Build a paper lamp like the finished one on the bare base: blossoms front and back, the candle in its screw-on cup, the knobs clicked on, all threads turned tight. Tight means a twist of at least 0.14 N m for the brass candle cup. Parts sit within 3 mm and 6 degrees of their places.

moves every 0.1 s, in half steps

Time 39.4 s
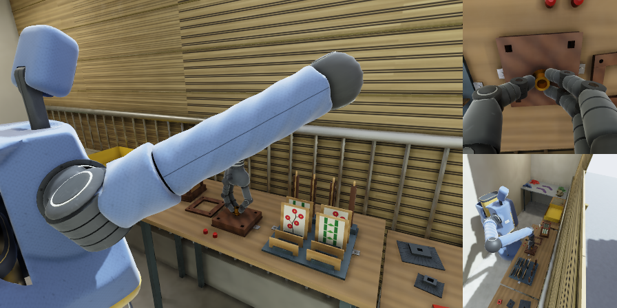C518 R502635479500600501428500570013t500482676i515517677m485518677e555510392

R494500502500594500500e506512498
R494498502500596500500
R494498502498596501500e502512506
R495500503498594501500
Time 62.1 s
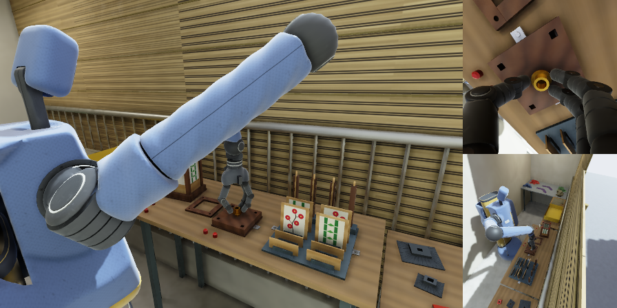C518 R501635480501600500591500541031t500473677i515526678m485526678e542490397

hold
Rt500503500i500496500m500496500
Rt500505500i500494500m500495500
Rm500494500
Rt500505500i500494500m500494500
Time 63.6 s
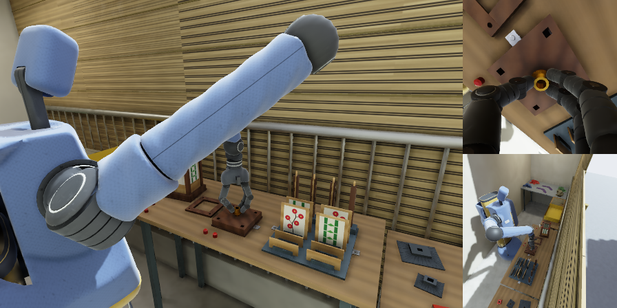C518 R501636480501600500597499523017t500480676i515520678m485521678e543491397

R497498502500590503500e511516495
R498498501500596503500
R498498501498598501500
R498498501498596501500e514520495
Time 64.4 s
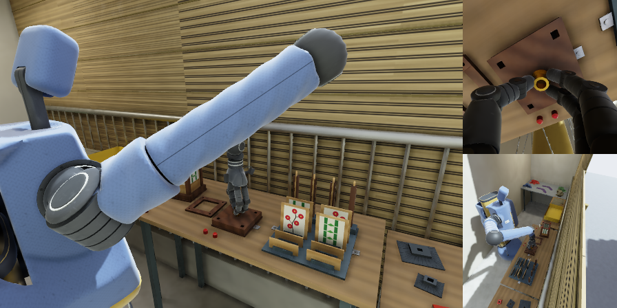C518 R501636480500600499536499407017t500480676i515520678m485521679e548498396

R500498500501598502500
R500498500501598502500e514520488
R499498498500598500500
R497498500500598500500e511516492
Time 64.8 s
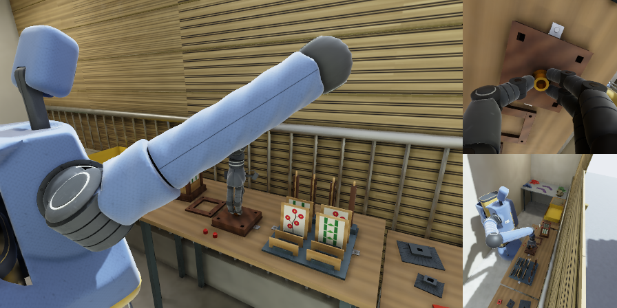C518 R502636480500600499464499407017t500480676i515520678m485521679e550502395

R499498498502598499500
R499498498502598499500e512518489
R499498498502596499500
R497498500502596499500e509516491
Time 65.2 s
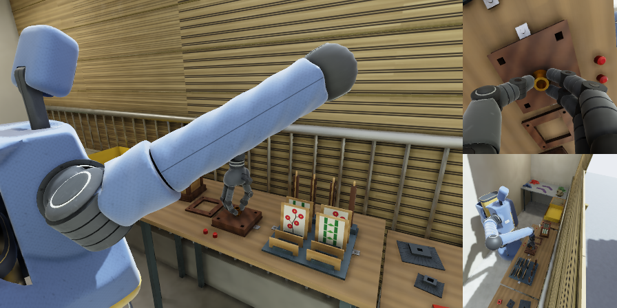C518 R502636480499600500411499455017t500481676i515520678m485521679e553506393

R497498500500598500500
R497498500499596498500e508510494
R497498500499594498500
R496498498499592498500e504510499
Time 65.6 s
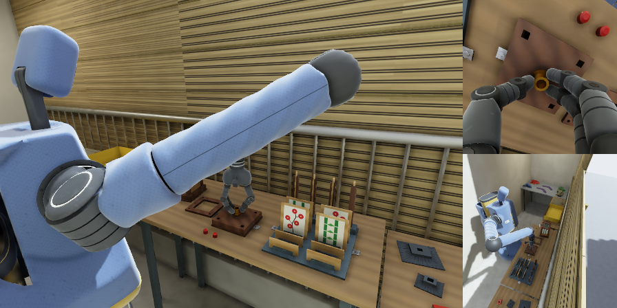C518 R502636479499600500403499525017t500480676i515520678m485521678e554509392

R496498498499594498500
R497498500499594498500e504510502
R497498500499594498500
R497498500499592498500e502512506
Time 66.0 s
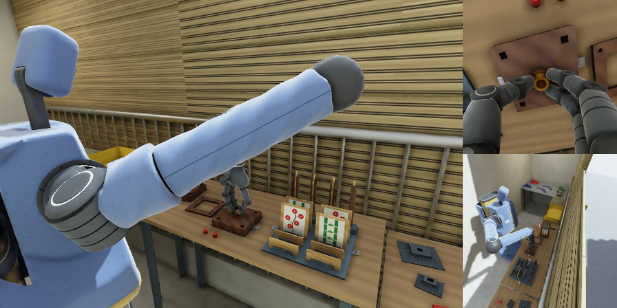C518 R502636479499600501442499582017t500481676i515520678m485521679e556512391

R497498500499592498500
R496498501497594500500e502508506
R498498501497596500500
R500498500496596498500e501508509
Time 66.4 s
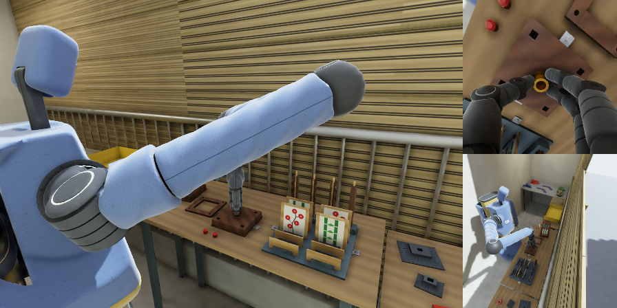C518 R501636479499600501508499600016t500481676i515516678m485522679e557515392

R502498499499582498500
R498498501499562498500i500491496m500480492
R503498500497536500500t500519492i500494498m500478492
R503498498497514500500
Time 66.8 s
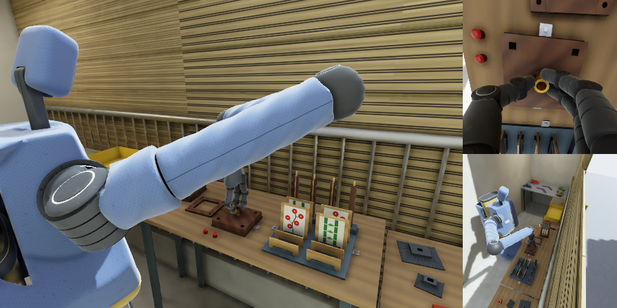C518 R500636480500600501550499587012t500482675i515510675m485523679e557517393

R503498498
hold
Rt500514494i500496498m500481493
Rt500506498i500499499m500493498
Rt500499500i500501500m500501500
Rt500498500i500502500m500502500
Rt500497500i500503500m500504500
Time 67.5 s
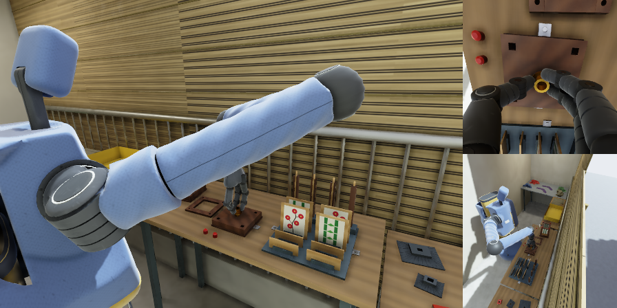C518 R500636479500600501552499585014t500480676i515511676m485523679e557517393

Ri500503500
Ri500503500m500501500
Ri500502500
R500498497
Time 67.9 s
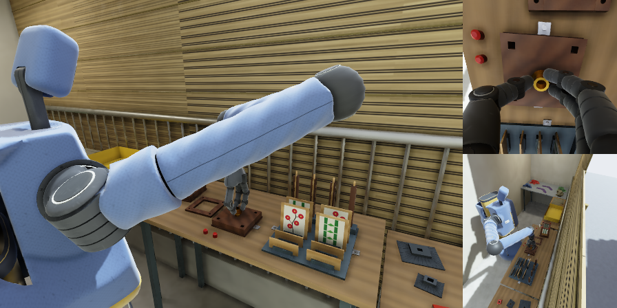C518 R501636479500600500553500585020t500478676i515515676m485526679e557517392

R500482497e494482495
R496462498i500499499
R473456497500496500500i500497499
R446462496500490500500i500503500m500499500
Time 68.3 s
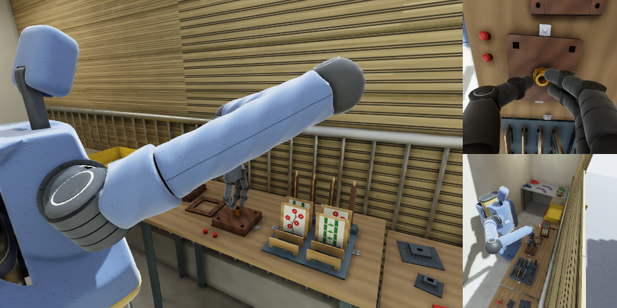C518 R499629479500600500552500585020t500478676i515515676m485526679e556512391

R420478498499486498500t500499500i500505501m500498499
R406490495499484498500t500498501i500506502e476478553
R424496497500486500500i500504502m500498499e478482542
R454498501500492503500i500503501e488494525
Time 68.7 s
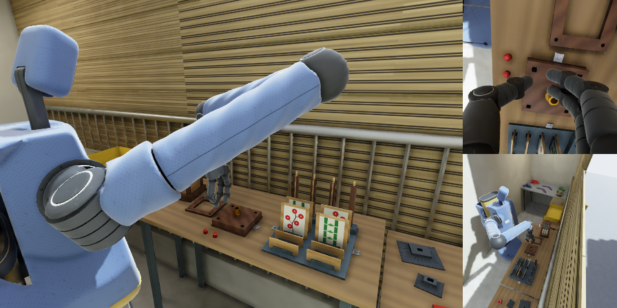C518 R482626478502600501543499590023t500477676i515520678m485524678e551507401

R470500502500494503500e497506517
R471500501500494500500m500499500e504522519
R470498502500496500500e518564526
R471498501498496501500e529600531
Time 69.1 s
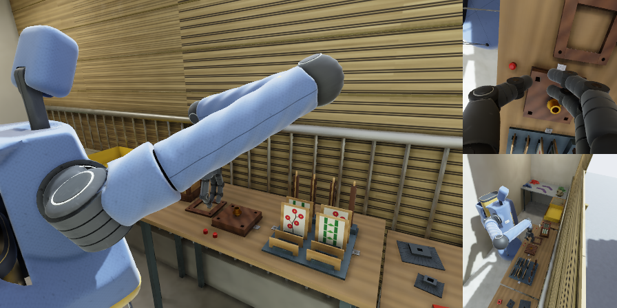C518 R476626478501600501539499592024t500476676i515522678m485523678e552513406

R474500501498494501500e526600533
R477502502e514572530
Re506534515
R494500499
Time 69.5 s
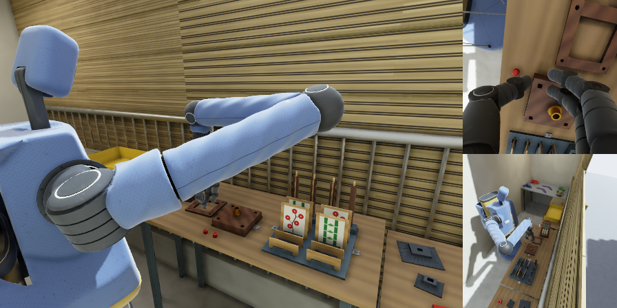C518 R472626479500600500537500593024t500476676i515522678m485523678e555528411

R497498500
hold
hold
hold
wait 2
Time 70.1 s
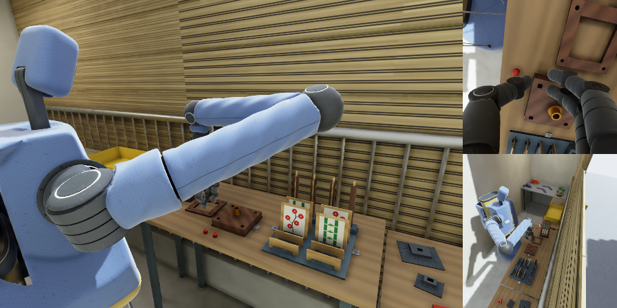C518 R472626479500600500537500593024t500476676i515522678m485523678e555528411

Re504504502
R497502500e505504504
Re505500507
Re505500507
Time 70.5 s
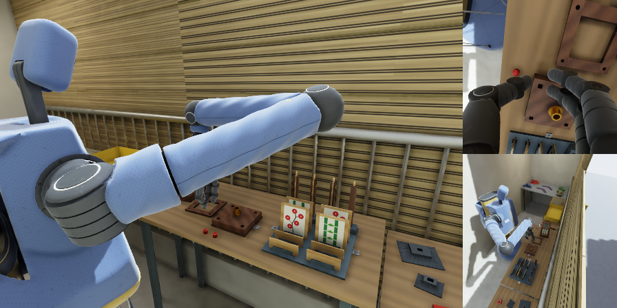C518 R472626479500600500537500593024t500476676i515522678m485523678e556528412

Re506496505
Re506498505
Re505498507
Re505498507
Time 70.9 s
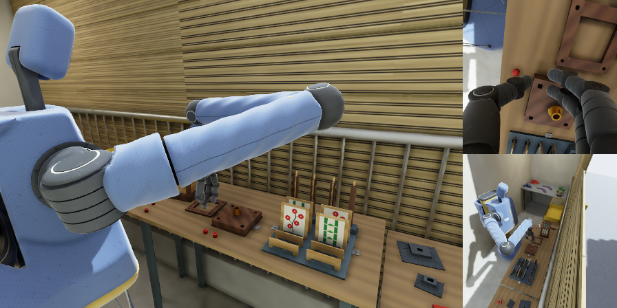C518 R472626479500600500537500593024t500476676i515522678m485523678e556527414

Re505498507
Re505498507
Re503494508
Re503490508
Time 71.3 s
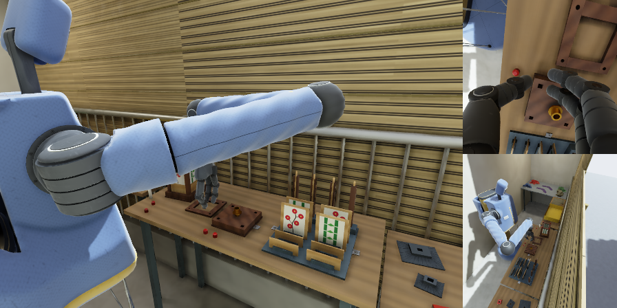C518 R472626479500600500537500593024t500476676i515522678m485523678e557526416

Re502490506
Re502490506
R497500500502500499500e501488504
Re502490503
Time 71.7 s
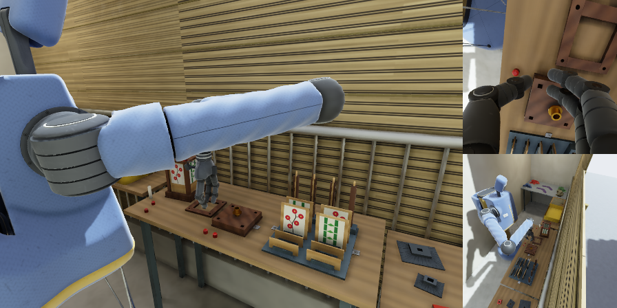C518 R472626478500600500537500593024t500476676i515522678m485523678e557523417

Re501490502
Re501492502
R497498500e500492503
hold
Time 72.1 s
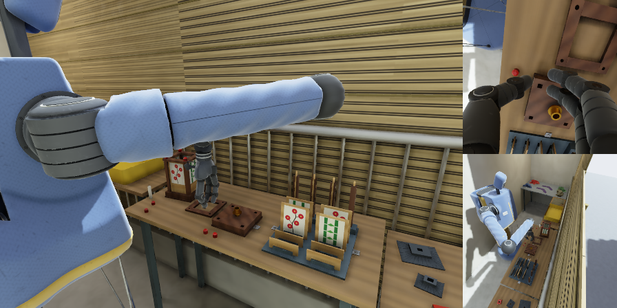C518 R472626479500600500537500593024t500476676i515522678m485523678e558521418

Re500498500
hold
hold
hold
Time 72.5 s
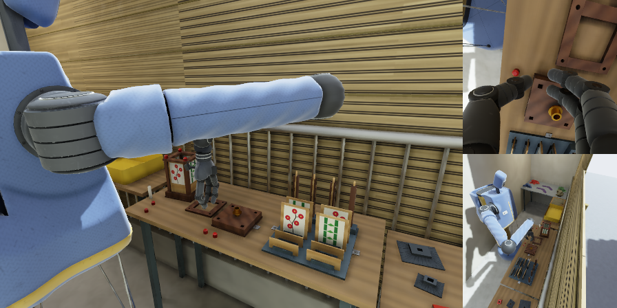C518 R472626478500600500537500593024t500476676i515522678m485523678e558521418

hold
hold
hold
R471496504500496500500e487468526
R444496507500490500500e474464553
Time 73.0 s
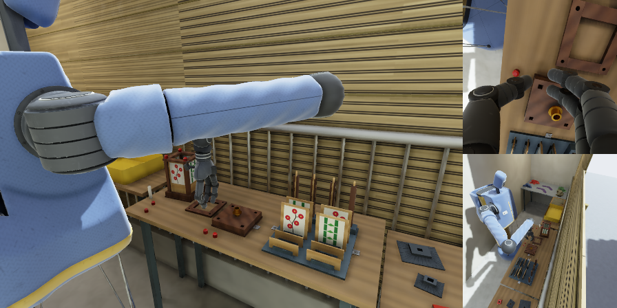C518 R470626479500600500536500593024t500476676i515522678m485523678e556518420

R432496511500488500500e471526557
R425498516500486500500e470562562
R416498523498482501500e456538580
R402496535498480501500e440506596
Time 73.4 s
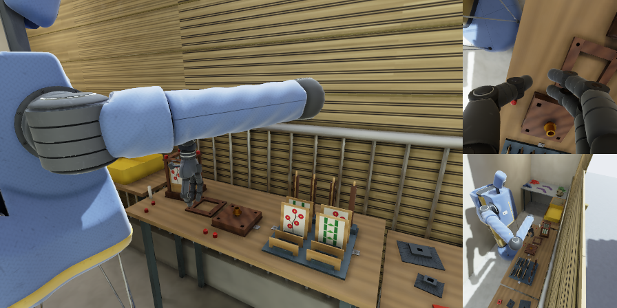C518 R454625482500600500525500597024t500476676i515522678m485523678e548523436

R400500539500482500500e433504596
R405496542502484499500e428496592
R406494547502484499500e422454591
R408494553500482500500e408406589
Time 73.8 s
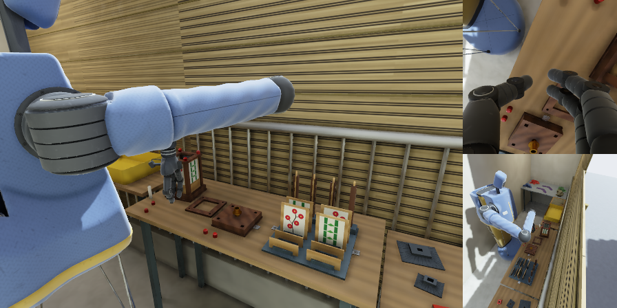C518 R433625491501600500512500599024t500476676i515522678m485523678e532520457

R413494561500482500500e400378580
R420496566501482502500e402392566
R426494572501482502500e414438555
R431496576501482502500e427482549
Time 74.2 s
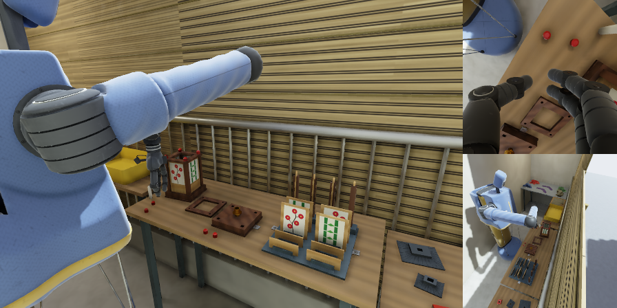C518 R415624505501600500498500600024t500476676i515522678m485523678e510499473

R434496580501482502500e433498544
R438496583501482502500e436498540
R441496586501482502500e432498538
R445498585503482500500e432498536
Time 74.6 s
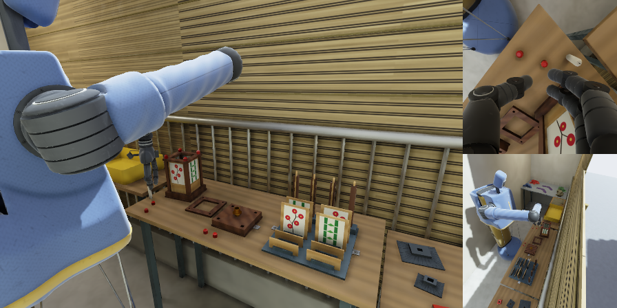C518 R402623523501600499485501599024t500476676i515522678m485523678e494498483

R452502581503482500500e439502531
R466510563503486500500e453506523
R480520538501492502500
R492518516
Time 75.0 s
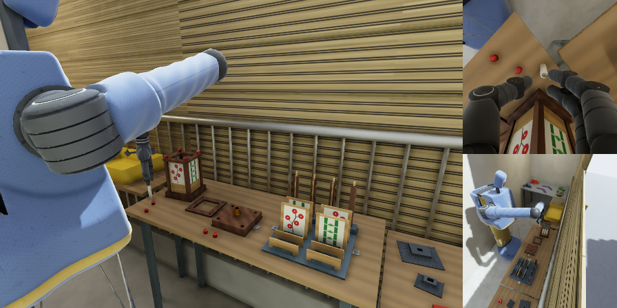C518 R394626537500600499475501597024t500476676i515522678m485523678e482500489

hold
R499500498
R499500498502500499500
hold
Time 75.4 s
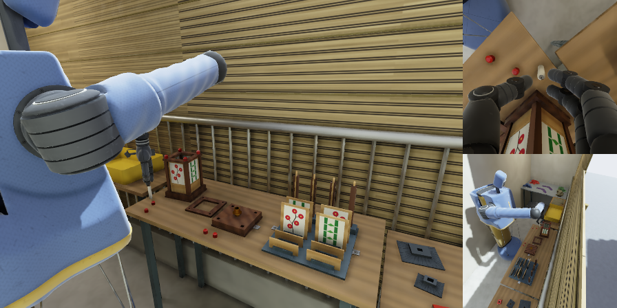C518 R394627538500600500474500597024t500476676i515522678m485523678e482501489

hold
hold
hold
R500498497
hold
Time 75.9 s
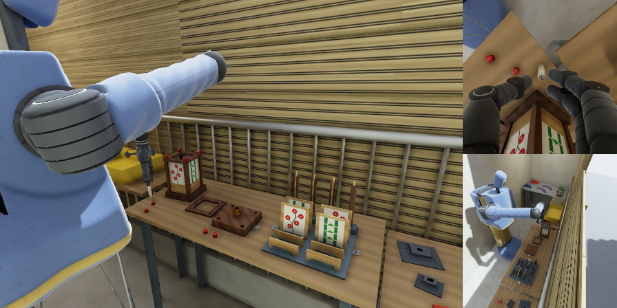C518 R394626538501600500474500597024t500476676i515522678m485523678e482500489

R500500497
hold
hold
R499512498
R499526498
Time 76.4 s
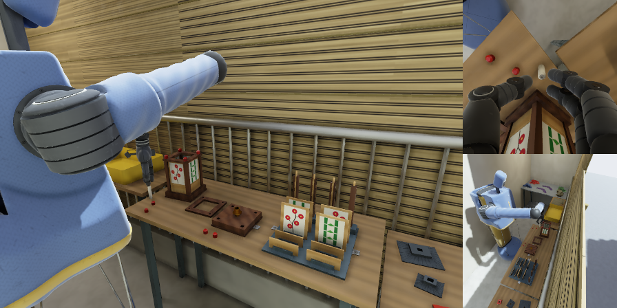C518 R394628537501600500474500597024t500476676i515522678m485523678e482501489

R499534498
R500534500
R499530498
R499524498
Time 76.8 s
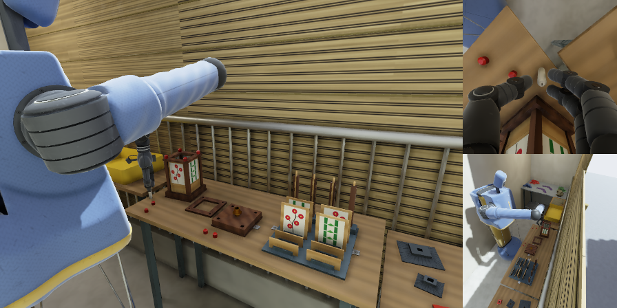C518 R394634538501600500474500597024t500476676i515522678m485523678e482506490

hold
R499504498
R499500498
hold
Rt500504500i500496500m500495500
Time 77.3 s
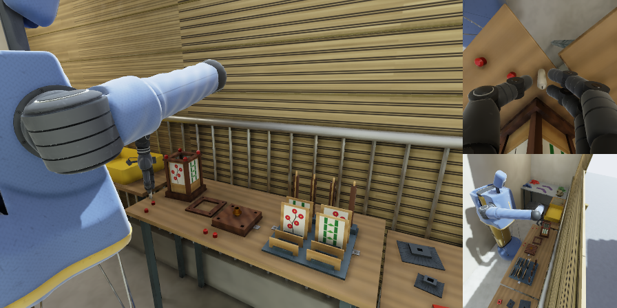C518 R394636538501600500474500597023t500476676i515522678m485523678e481508490

Rt500505500m500494500
Ri500496500
Rt500505500i500495500m500494500
Rt500505500m500494500
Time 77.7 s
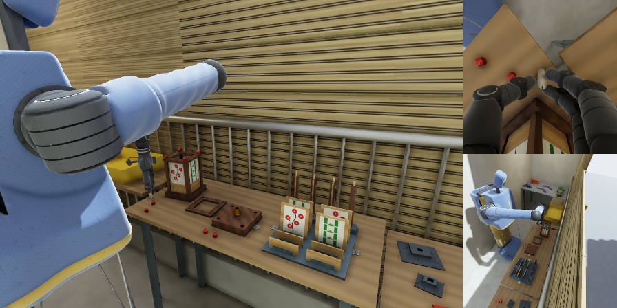C518 R394636538501600500474500597011t500482676i515517678m485516678e481508490

Rt500505500i500495500m500494500
Rt500505500i500495500m500494500
Rt500505500i500495500m500494499
Rt500501499i500499499m500498499
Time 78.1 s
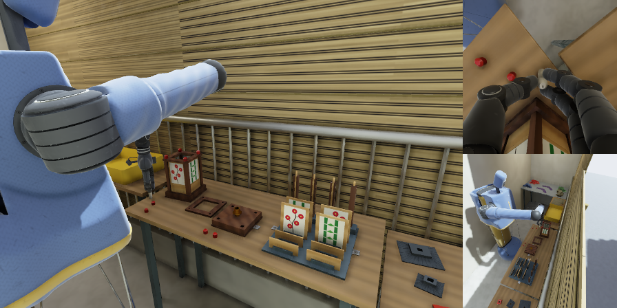C518 R394636538501600500474500597003t500486677i515513679m485511679e481507490

Rt500503498i500498498m500497498
Rt500506497i500496498m500496498
Rt500508497i500495498m500495498
R499496498
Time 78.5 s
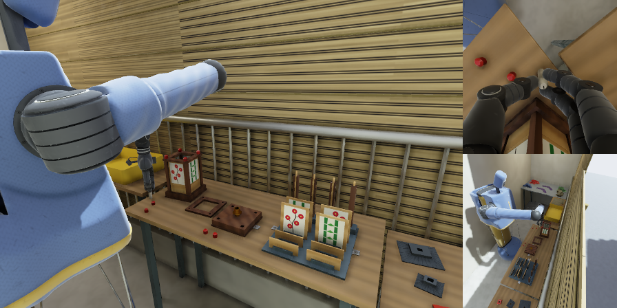C518 R394636538501600500474500597002t500488676i515513678m485510678e481508490

R499476498i500494498e502480496
R503458493500498500500m500495498e509466491
R520456469500486500500e531464481
R537466442500476500500e554464469
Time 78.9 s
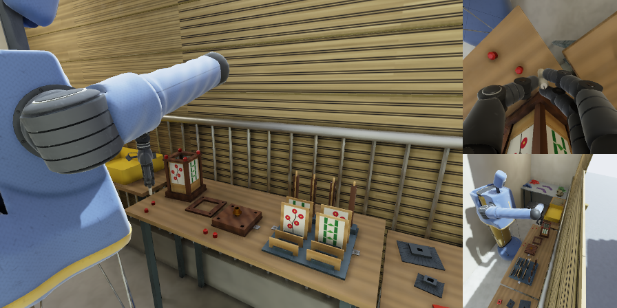C518 R397629533501600500468500595001t500488676i515513678m485510678e484502488

R553478426501468502500e567466460
R564484421498464501500e577466453
R572488422498462501500e576470449
R579488428498462501500e582472442
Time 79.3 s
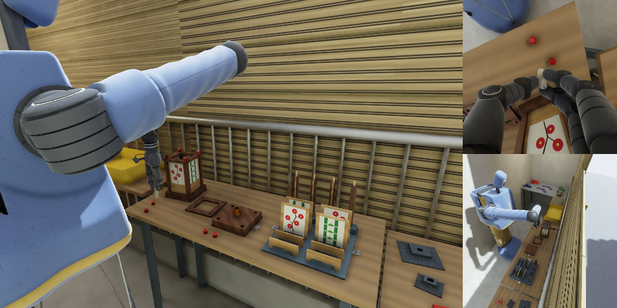C518 R412625517500600501444499583001t500488676i515513678m485510678e500494479

R583488434498462501500e581474438
R586488437498462501500e576470434
R587488443498462501500
R591486448498462501500
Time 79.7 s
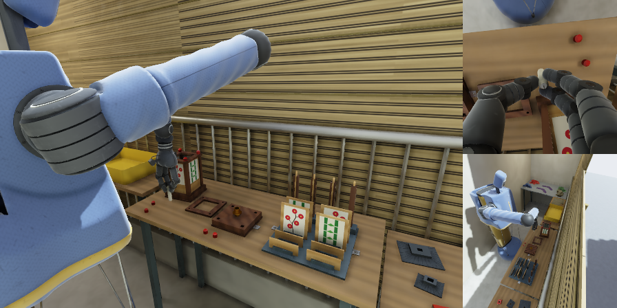C518 R428623505498600501425498566001t500488676i515513678m485510678e517488464

R593488452498462501500
R593488454498462501500e566474420
R597488457500462500500e562472415
R596488459500462500500e560474411
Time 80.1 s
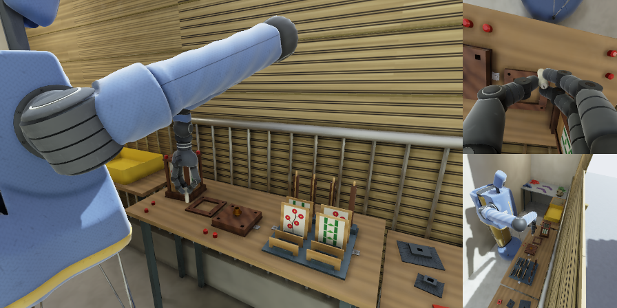C518 R452620494497600500408497538001t500488676i515513678m485510678e533483445

R596488462500464500500
R598488465500462500500
R599488467500462500500e549482409
R599488470500462500500e539482414
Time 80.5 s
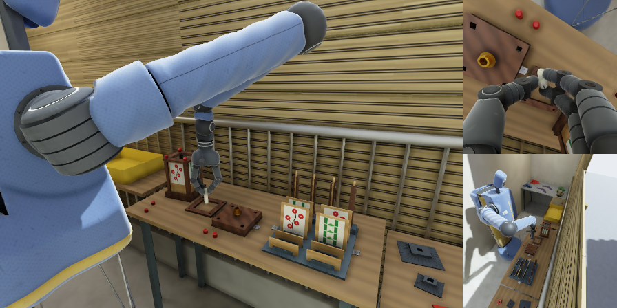C518 R471618488496600500401496514001t500488676i515513678m485510678e545479425

R600488471500462500500e535486414
R599488474500462500500e532488414
R596492477500464500500e526490423
R587498478500466500500e522494433
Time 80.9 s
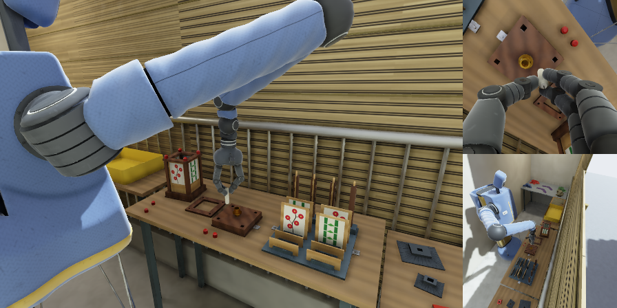C518 R496616481495600499402495483001t500488676i515513678m485510678e553476406

R563512485502476499500e516504460
R533524491502488499500
R510520498
R500506500499498498500
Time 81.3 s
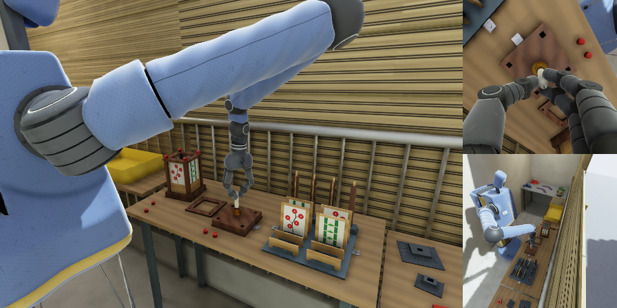C518 R503619480495600499403495475001t500488676i515513678m485510678e556478400

hold
hold
hold
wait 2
R495498503
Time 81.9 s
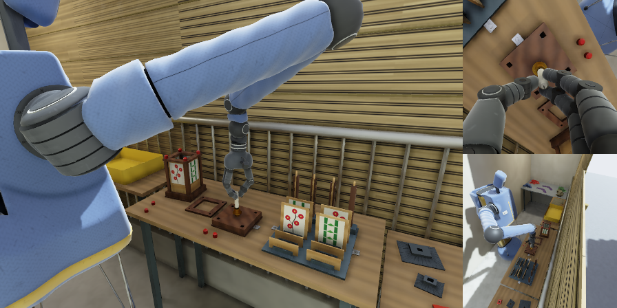C518 R503619480496600498404495474001t500488676i515513678m485510678e555478401

hold
hold
hold
R500504500
R500506500i500493498m500496499
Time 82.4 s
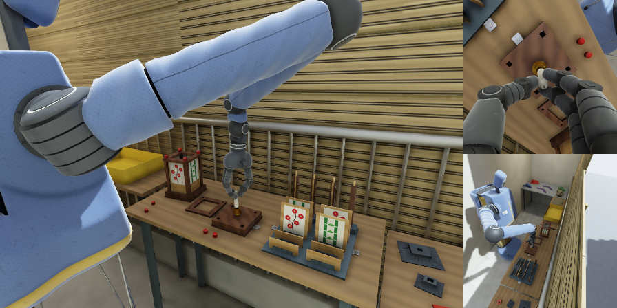C518 R503619480496600498404495474001t500488676i515513678m485510678e555478401

R498506501
R498506501
R497506500t500505498i500494498m500497499
R497506500t500504498i500495498m500498499
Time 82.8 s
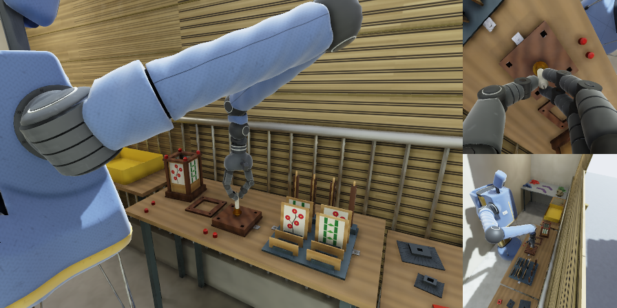C518 R503621480496600498404495474001t500488676i515513678m485509678e556479402

R497506500
R497506500
R497506500
R497506500
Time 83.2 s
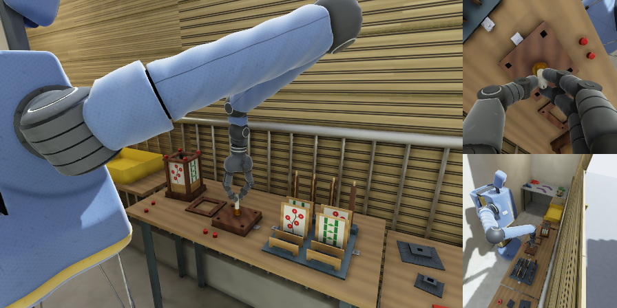C518 R503622480496600498404495474001t500487676i515513678m485510678e556480402

R498510501
R498512501
R497510500
R496506501
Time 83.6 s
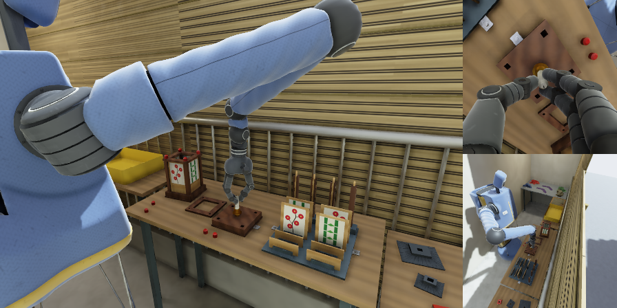C518 R503625480496600498404495474001t500487676i515513678m485510678e556482403

hold
hold
hold
Rt500502499i500498499m500499500
Rt500501500i500499500m500499500
